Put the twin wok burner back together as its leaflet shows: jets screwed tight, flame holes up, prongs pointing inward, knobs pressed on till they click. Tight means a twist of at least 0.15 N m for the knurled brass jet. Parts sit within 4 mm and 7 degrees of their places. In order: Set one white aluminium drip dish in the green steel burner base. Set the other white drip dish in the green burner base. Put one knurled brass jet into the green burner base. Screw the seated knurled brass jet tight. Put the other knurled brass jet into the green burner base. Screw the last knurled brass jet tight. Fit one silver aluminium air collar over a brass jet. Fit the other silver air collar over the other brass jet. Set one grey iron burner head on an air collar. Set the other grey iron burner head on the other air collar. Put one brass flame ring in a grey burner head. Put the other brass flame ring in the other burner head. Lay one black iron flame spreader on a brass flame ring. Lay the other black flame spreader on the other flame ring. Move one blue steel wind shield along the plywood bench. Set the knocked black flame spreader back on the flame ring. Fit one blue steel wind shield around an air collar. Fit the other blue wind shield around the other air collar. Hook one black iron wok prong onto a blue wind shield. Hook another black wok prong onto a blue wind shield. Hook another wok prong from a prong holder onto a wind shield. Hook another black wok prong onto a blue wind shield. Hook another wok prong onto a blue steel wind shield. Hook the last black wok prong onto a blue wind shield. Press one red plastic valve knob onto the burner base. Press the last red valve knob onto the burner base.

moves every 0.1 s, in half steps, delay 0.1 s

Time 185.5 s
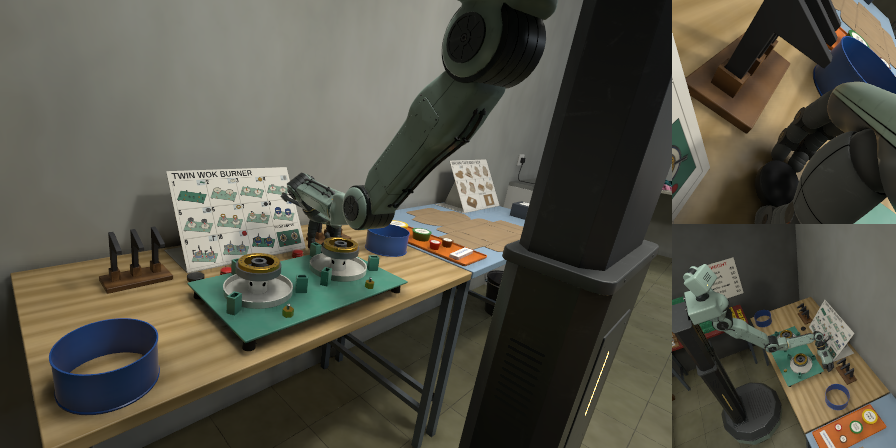C517 R500619559500600500575500566045t520524649i531587650m508588650r487548580e525554462

Rt500504500i500498500m500495500
Rt500501500m501500500
Rt500507499i500497499m500499499r500501499
Rt501512497i499494498m500496498r500500496
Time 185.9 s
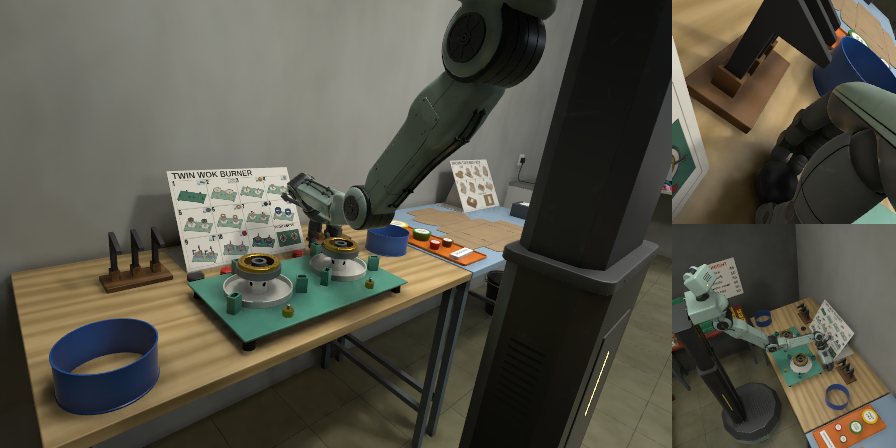C517 R500619559500600500575500566041t520525649i531585650m508585650r487548580e525554462

Ri499494499
Rt501512498i499493499m500494499r500500496
Rr500500497
R500490500r500500497
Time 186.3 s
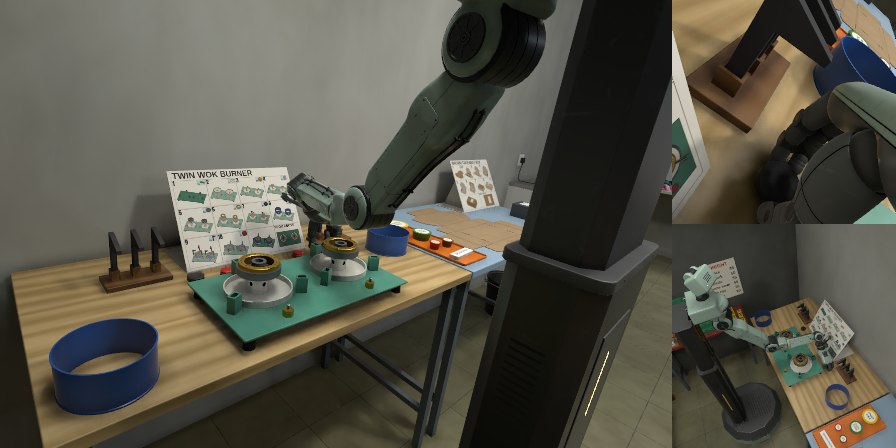C517 R500619559500600500575500566038t520527648i531584650m508585650r487548575e525554462

R501464498t501512498r500501497
R502436496500498500500r500501497
R503412488500496500500t501514497i499492498m499494498r500501497
R505404478500494500500t501516497m499493498r500501497
